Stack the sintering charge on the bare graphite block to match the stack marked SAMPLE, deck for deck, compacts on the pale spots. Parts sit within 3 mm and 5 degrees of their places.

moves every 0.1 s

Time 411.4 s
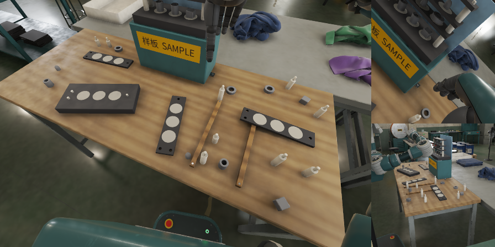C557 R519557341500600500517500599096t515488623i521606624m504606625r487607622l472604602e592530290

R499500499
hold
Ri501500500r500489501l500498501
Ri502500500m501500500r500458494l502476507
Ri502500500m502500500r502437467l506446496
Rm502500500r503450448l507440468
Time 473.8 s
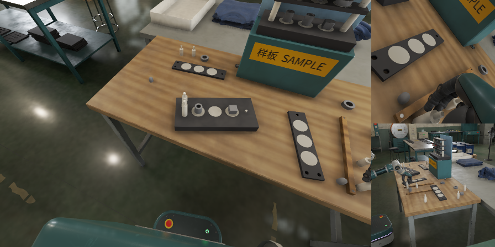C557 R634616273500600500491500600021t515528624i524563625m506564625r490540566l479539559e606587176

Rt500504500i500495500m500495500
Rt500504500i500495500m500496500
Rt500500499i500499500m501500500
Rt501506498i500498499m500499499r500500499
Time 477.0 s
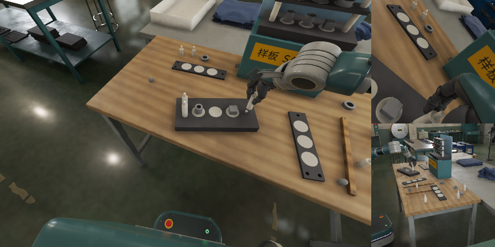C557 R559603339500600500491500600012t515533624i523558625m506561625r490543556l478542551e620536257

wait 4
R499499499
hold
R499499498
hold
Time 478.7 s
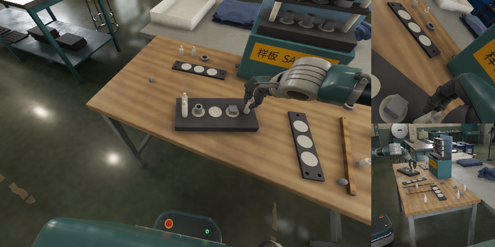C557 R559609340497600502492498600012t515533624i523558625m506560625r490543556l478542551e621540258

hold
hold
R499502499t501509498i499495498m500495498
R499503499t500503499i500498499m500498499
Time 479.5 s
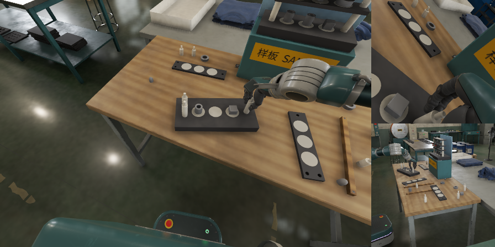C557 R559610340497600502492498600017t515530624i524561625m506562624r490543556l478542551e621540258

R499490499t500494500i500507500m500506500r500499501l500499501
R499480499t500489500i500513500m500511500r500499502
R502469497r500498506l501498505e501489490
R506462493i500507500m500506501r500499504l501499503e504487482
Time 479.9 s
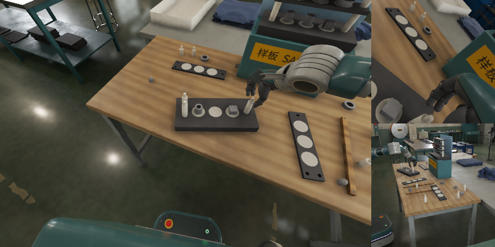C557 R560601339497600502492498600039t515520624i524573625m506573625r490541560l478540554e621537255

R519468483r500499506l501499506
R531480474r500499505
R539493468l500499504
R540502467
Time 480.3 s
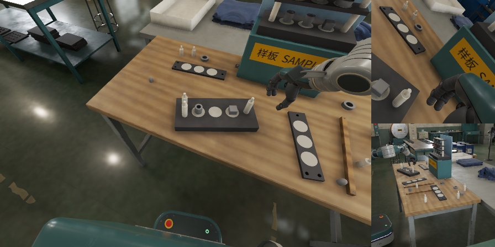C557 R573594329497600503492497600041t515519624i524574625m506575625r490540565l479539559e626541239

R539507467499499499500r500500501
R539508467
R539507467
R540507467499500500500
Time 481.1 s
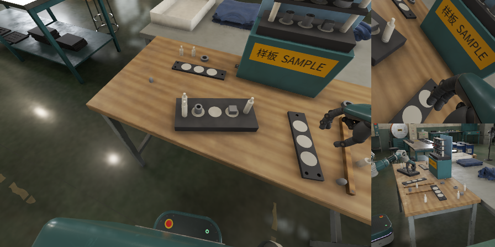C557 R609600302498600502492498600041t515519624i524574625m506575625r490540566l478539560e624570199

R541508466e483526471
R541506468499499499500e484522475
R540507468e485518479
R540508467e486515483
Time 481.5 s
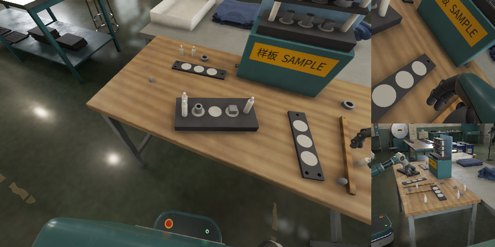C557 R624603290499600501491499600041t515519624i524574625m506575625r490540566l478539560e617580188

R541508467e487512485
R541508468e489509487
R538510469e492507491
R535513472499500499500e494506494
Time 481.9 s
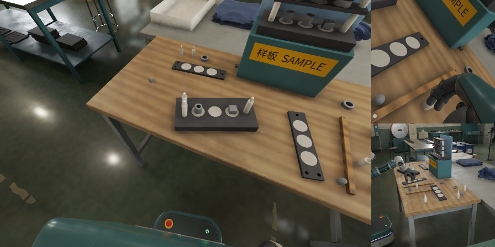C557 R644607275500600501491499600041t515519624i524574625m506575625r490540566l478539560e612584182

R525516480e495505496
R515515489
R505510495
hold
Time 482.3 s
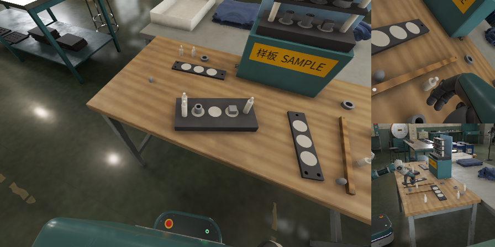C557 R650613270500600500491500600041t515519624i524574625m506575625r490540566l478539560e610586181

hold
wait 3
R499499501
hold
hold
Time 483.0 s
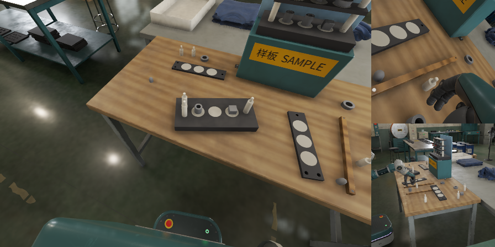C557 R650613271501600500491500600041t515519624i524574625m506575625r490540566l478539560e610586181

hold
R499511500
R499523499500500501500
R499526498
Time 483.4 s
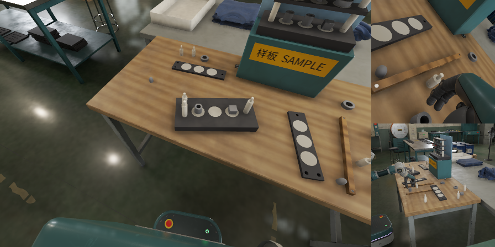C557 R650619270500600500491500600041t515519624i524574625m506575625r490540566l478539560e610587180

R498520499e496508499
R498512500
hold
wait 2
Rt500504500i500496500m500495500
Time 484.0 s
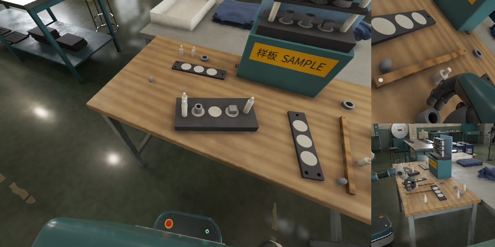C557 R650623270500600500491500600041t515519624i524574625m506575625r490540566l478539560e608588180

hold
Rt500504500i500496500m500495499
Rt500503500i500496500m500494500
Rt500503500i500496500
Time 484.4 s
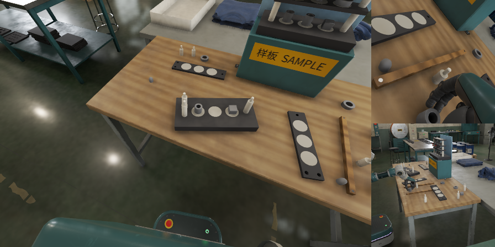C557 R650623270500600500491500600031t515523624i524569625m506568625r490540566l478539560e608588180

Rt500503500i500496500m500495500
Rt500503500i500496500m500495500
Rt500503500i500496500m500495500
Rt500501500i500496500m500500499
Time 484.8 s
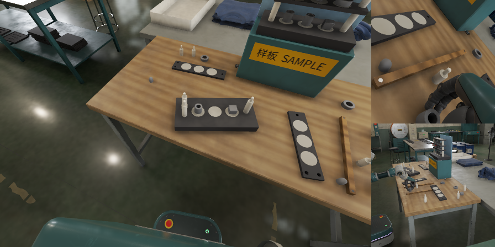C557 R650623270500600500491500600023t515525624i524564625m506563626r490540566l478539560e608588180

Rt500499500i500495500m500501499
Rt500501500i500500499m500498499
Rt501508499i500498499m500494499r500500499l501500499
Rt501514497i499496498m499493498r500500497l501500497
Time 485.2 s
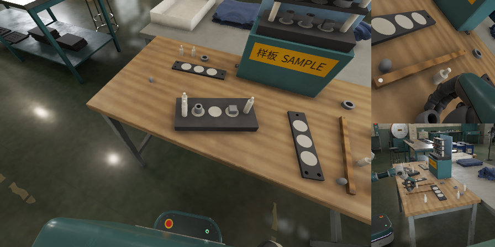C557 R650623270500600500491500600023t515525624i524563625m507563625r490540566l478539560e608588180

hold
R499496500i499495499m500493498r500500497l501500497
R499489500r500500497l501501497
R499480500i499494499
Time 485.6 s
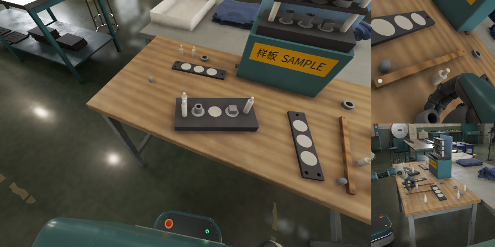C557 R650621270500600500491500600021t515527624i524563625m507562626r490540562l479539555e609588180

R499473500r500500497l500500498
R500472500t500513497m499493497l500500498
R499476500t501514496i499493498m499492496r500501497l500500498e505497505
R499484501t501516496l500501498
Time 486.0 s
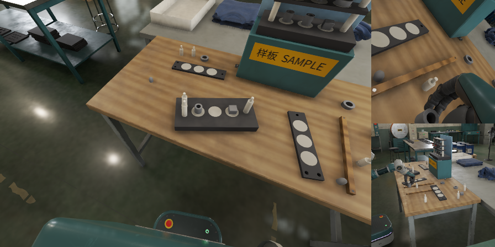C557 R650611270500600500491500600019t515527624i523563625m506560625r490540559l479540553e610585181

R499492501i499492497m500492496
Rr499501499l500501499
Rt501516495m500493497l500501499
hold
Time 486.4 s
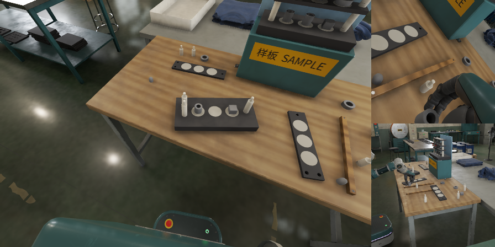C557 R649609270500600500491500600019t515527624i524562625m507560625r490542557l478541551e611585181

R499499500r500501499 B501502500
B502507500
B504516500
B507525500
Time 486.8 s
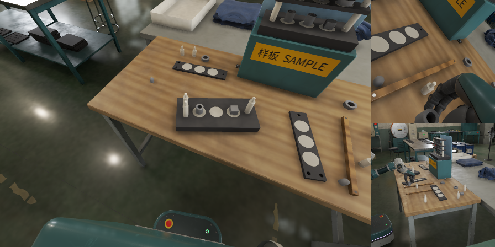C557 R649609270499600500491500600019t515528624i524562625m507560625r490542556l478541551e609585182

B510534500
B512541499
B514548499
B515554499
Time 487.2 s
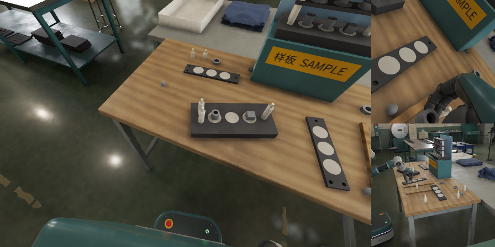C557 R649609270499600500491500600019t515528624i524562625m507560625r490542556l478541551e610585181

B516559500
B518564500
B519567499
B520569499
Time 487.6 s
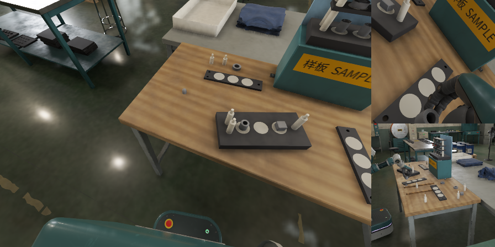C557 R649609270499600500491500600019t515528624i524562625m507560625r490542556l478541551e611585181

B520570499
B520570499
B519569499
B519567500
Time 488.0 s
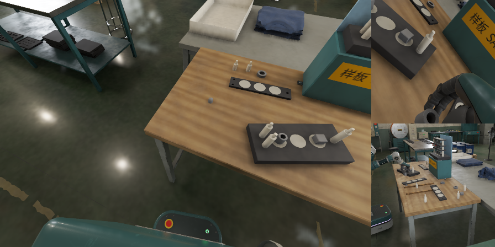C557 R650609270500600500491500600019t515528624i524562625m507560625r490542556l478541551e611585181

B518564500
B517560499
B515555499
B514549499
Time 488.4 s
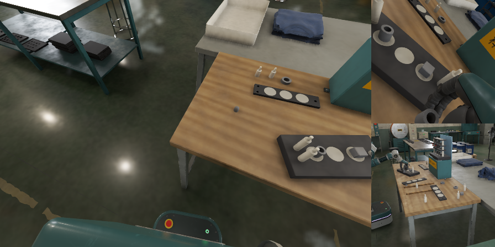C557 R650609270500600500491500600019t515528624i524562625m507560625r490542556l478541551e611585181

B512542500
B510534500
B507526500
B505518500
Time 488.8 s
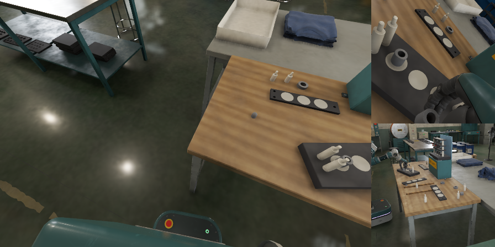C557 R650609270500600500491500600019t515528624i524562625m507560625r490542556l478541551e612585181

B503509500
hold
hold
hold
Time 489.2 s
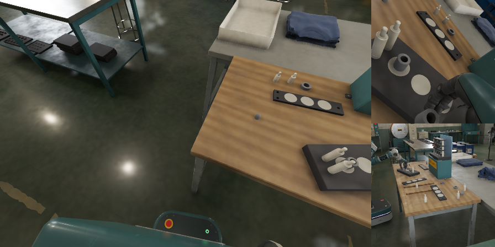C557 R650609270499600500491500600019t515528624i524562625m507560625r490542556l478541551e611585181

hold
hold
hold
hold
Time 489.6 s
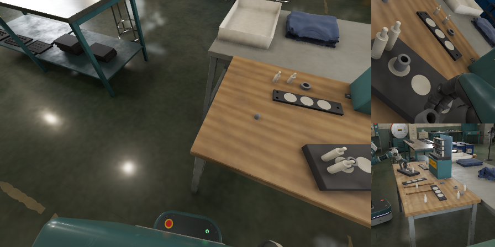C557 R650609270500600500491500600019t515528624i524562625m507560625r490542556l478541551e611585181

R496498506
R491496513500501500500
R486494521500505499500
R484494526500511499500
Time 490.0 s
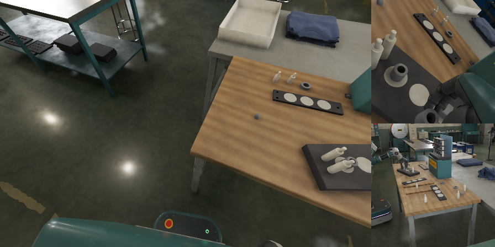C557 R646607277500600500496500600019t515528624i524562625m507560625r490542556l478541551e612583183

R482496528500514499500
R483499528500515499500e507494508
R486503522500512500500e506497508
R490506515500508500500
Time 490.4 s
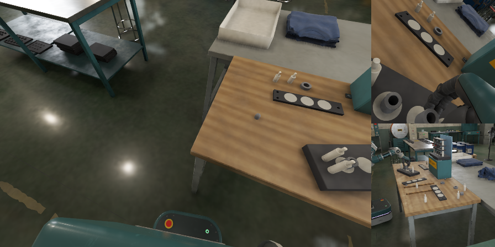C557 R640608287500600500515500599019t515528624i524562625m507560625r490542556l478541551e615580186

R495506506
hold
R499499500
hold
R499500500
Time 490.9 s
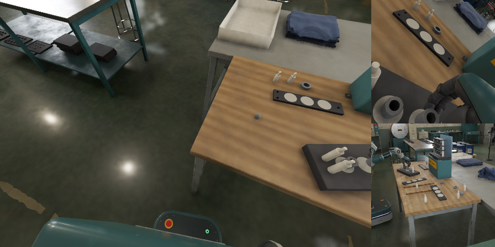C557 R639609288500600500516500599019t515528624i524562625m507560625r490542556l478541551e616580186

R503506502
R507513504
R506514504
R502511502
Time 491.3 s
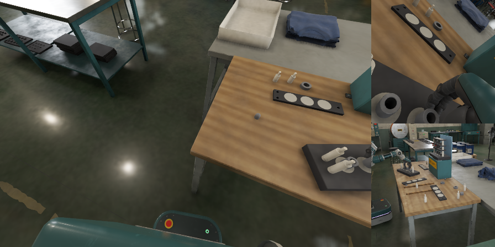C557 R641613289500600500516500599019t515528624i524562625m507560625r490542556l478541551e616579187

R499506500
hold
hold
hold
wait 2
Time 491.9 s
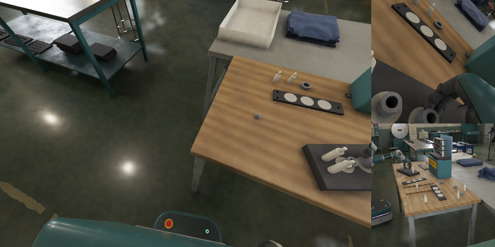C557 R642615290500600500516500599019t515528624i524562625m507560625r490542556l478541551e616579187

R499500499
hold
hold
hold
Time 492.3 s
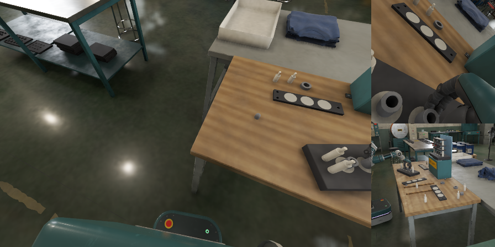C557 R642615289500600500516500599019t515528624i524562625m507560625r490542556l478541551e616579187

R499501499t501508498i499496499m500496498
Rt500501500i500499500m500499500
Rt500499500i500501500m500501500
R499500499t500499500i500502500m500502500
R499499500t500498500i500502500m500502500
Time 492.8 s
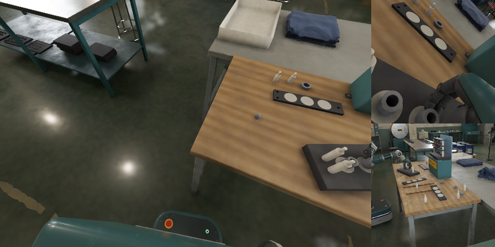C557 R642615289500600500516500599023t515525624i524565625m507562625r490542556l478541551e616579187

R499497500t500498500i500503500m500503500
R499489500t500492500i500509500m500511500r500500503l500500502e500502502
R498480502t500488500i500514500m500516500r500499504l500499503e502500504
R496475513t500484500i500517500m500519500r500497504l501498506e509492514
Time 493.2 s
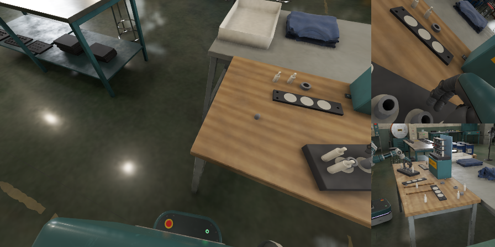C557 R641610290500600500516500599045t515516624i524576625m507576625r490541559l478540553e617580188

R494476526500501500500t500483500i500517500m500518500r500499505l500499504
R491486541500502500500t500489500i500512500m500512500r500499504l500500503
R488497551500503499500r500501503l500500502
R487502555500504499500r500500502
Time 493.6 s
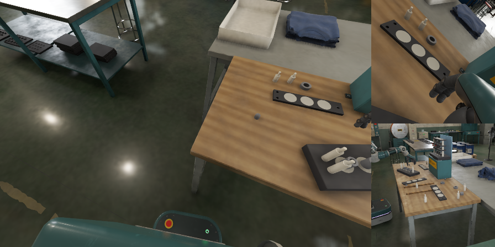C557 R637605308500600500519500598073t515502624i524591625m507591625r490540564l478540558e624569200

R488503555500505499500r500500502l500500502
R488504555500505499500
R487505555501505499500r500500501l501500501
R487505555501505500500e501475556
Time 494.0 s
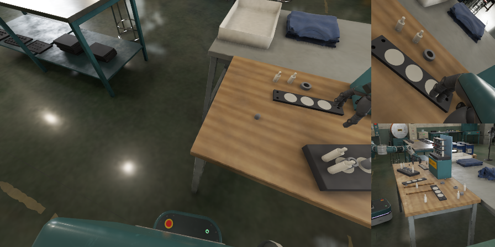C557 R632607331500600499526501597074t515502624i524591625m507591625r490540566l479540559e629554221

R487505554501504500500
R487507553501504499500
R489509549501503499500
R491513536501502499500
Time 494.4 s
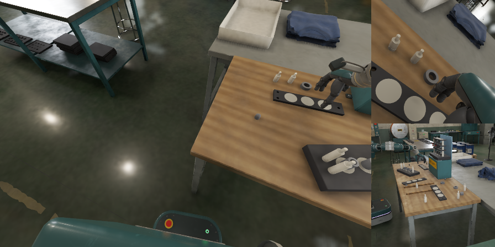C557 R627611352500600499530501595074t515502624i524591625m507591625r490540566l479540559e626547244

R495515521
R498510508
hold
hold
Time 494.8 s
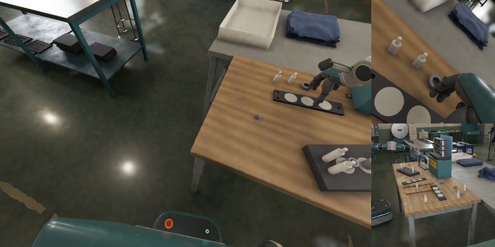C557 R626615356500600500531500595074t515502624i524591625m507591625r490540566l479540559e624547251

hold
hold
R500511502
R502522504501500501500e497504510
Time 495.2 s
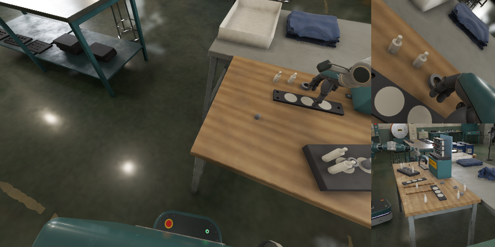C557 R627618357500600500531500595074t515502624i524591625m507591625r490540566l479540559e624548252

R502526503
R500520501
R499511499
R498503499
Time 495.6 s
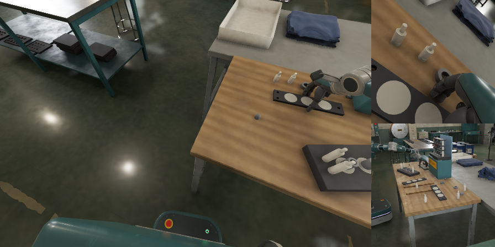C557 R627625358499600501531500595074t515502624i524591625m507591625r490540566l479540559e623550254

hold
hold
Rt500503500i500497500m500497500
Rt500505500i500495500m500495500
Rt500505500i500495500
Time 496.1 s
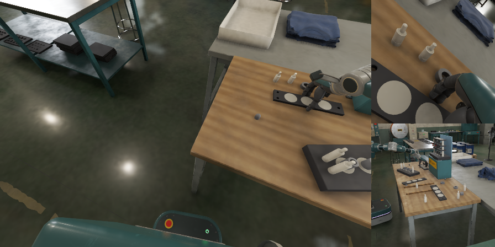C557 R627625358499600501531499595067t515506624i524587625m507588625r490540566l479540559e623550254

Rt500505500i500495500m500495500
Rt500505500i500495500m500495500
Rt500505500i500495500m500495500
Rt500505500i499500500m500495500
Rt500501500i500499500m499500500
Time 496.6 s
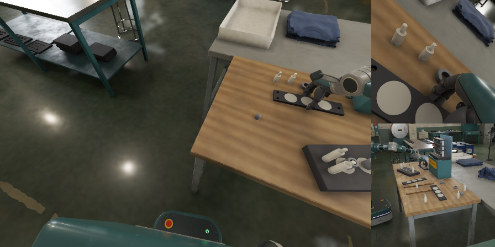C557 R627625358499600501531499595058t515511624i524583625m506584625r490540566l479540559e623550254

Rt501512499i499494499m500495499r500500499l500500499
Rt502524497i499487499m500489498r500500497l500500497
R499499497t502532494i499483498m500484497
R498495492r500500497l501500497
R496491484t502532493i499481498m499483497r500500497
